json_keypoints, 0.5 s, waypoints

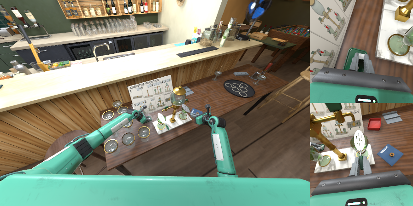R 605 -291 154, 70 34 -63, 44 -90 -1, 11. L 650 65 22, 30 -53 -79, -87 -50 1, 16. Base. Camera 132 1 817, 67 1 -74, 1 -100 0
{"right": {"points": [521.3, -332.5, 229.2, 598.3, -277.5, 153.8, 611.8, -305.4, 153.6]}, "left": {"points": [614.8, 129.2, 116.8, 634.9, 56.2, 22.1, 665.9, 74.1, 21.6]}, "base": [0.0, 0.0, 0.000]}

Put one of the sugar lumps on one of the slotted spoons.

{"right": {"points": [522.3, -332.3, 225.8, 601.3, -281.5, 150.4, 610.1, -299.4, 150.3]}, "left": {"points": [614.6, 129.7, 113.9, 635.9, 57.3, 19.1, 665.5, 74.6, 18.7]}, "base": [-0.1, 0.2, 0.000]}
